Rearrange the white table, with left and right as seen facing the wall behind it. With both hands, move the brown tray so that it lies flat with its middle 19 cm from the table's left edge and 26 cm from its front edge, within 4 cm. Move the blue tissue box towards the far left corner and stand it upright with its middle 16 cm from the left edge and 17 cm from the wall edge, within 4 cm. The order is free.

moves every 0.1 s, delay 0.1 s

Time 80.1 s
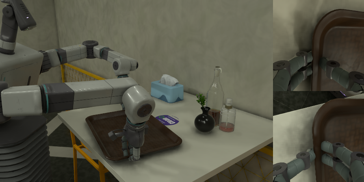C517 R490612427486594532464465586004t500490645i512511646m488511646e404546382 L484612533514594468536465414000t500508645i512493646m488493646e422545628

R495480511 L495480512
R496488507e503494505 L497487509
hold
R500498498
hold
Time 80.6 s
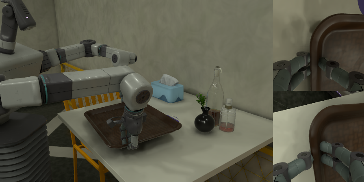C517 R488605431486594533464465586001t500493644i512509645m488511645e404542383 L483605537514594468536465414000t500507644i512493647m488493646e419544631

R499498500t500516492m500485494 L497498502
R498498511499498499500 L491497512501498500500
R498498524499497499500 L485497525501496500500
R496498537498496499500 L480498538500495500500t500483491i500516491
R495499546498495499500e518499523 L476498545500495501500
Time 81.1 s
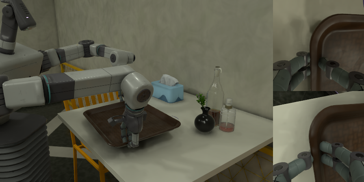C517 R488605438485593533461464585000t500493644i512509645m488511645e406542386 L479605543515594469540465415000t500507644i512493647m488493646e410547638

R495499550499494500500e517497526 L474498549501495501500
R495499551499495500500e518498528 L474498550501495500500
R494499551499495499500e517501528 L475498549501495500500
R493499551499495499500e517501530 L475499549501495501500
R493498549499495499500e516500532 L475498547501495501500
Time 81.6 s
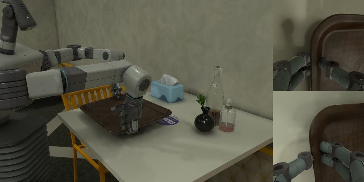C517 R487605462482593531453465581000t500493644i512509645m488511645e413541396 L469605567518594470547465419000t500507644i512493646m488493646e388554648

R494502548499496499500e516502534 L476501545501495501500
R496510536499497499500 L482509534501496501500
R497518521499498499500 L488517521e482509499
R498521508 L494518509
R499516501 L498514503
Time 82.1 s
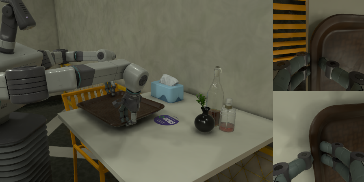C517 R485609484480594529447465577000t500493644i512509645m488511645e419543408 L459609586519594471553465423000t500508644i512493646m488493646e366560651

R500507498 L499507500
hold
hold
R499499498
Rt500512494i500491497m500488495 Lt500487494i500513494m500510495
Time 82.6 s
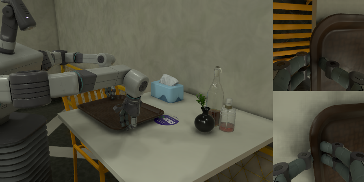C517 R485613485480594529447465577001t500493644i512510645m488511646e420546408 L459614587519594471553466422000t500507644i512493646m488493645e365561651

Rt500504498i500497499m500496499 L499497500t500496498i500505498m500504498
R500498497t500499500i500501500m500501500 Lt500501500i500499500m500499500
R500497497t500499500i500501500m500501500 L498496501t500501500i500499500m500499500
R500497496t500499500i500501500m500502500 L498496501t500501500i500498500m500498500
R500497497t500498499i500501499m500501499 L498496501t500501500i500498500m500498500
R500497498t500493500i500505500m500505500 Lt500505500i500493500m500494500
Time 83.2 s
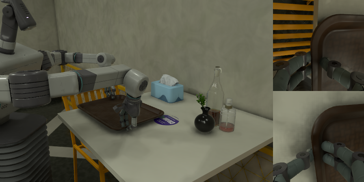C517 R485613484481594529447465578007t500489645i512513646m488514646e420545408 L458613588519594472553466422003t500511645i512491647m488490646e365561651

R499497499t500485500i500513501m500512500 L499496500t500514500i500486499m500487500
R499495498t500478499i500518501m500517500 L498494500t500518500i500479498m500479499
R501486496t500479500i500520501m500519500 L496485502t500520501i500474498m500474499
R503475494t500484500i500517500m500516500e501490505 L495475505t500519501i500479500m500478500
R503464494i500510500m500509500e500484506 L495464505t500512501i500489501m500489501
